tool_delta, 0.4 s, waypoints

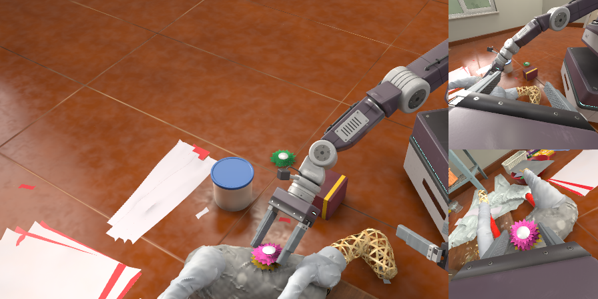R 62 1113 816, -52 57 -63, -66 19 72, 76. L 375 945 734, -40 38 83, 90 31 29, 110. Camera 1287, -3 69 72, 100 4 0

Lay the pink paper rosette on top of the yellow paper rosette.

R499500501500500500498 L500500500500500500500
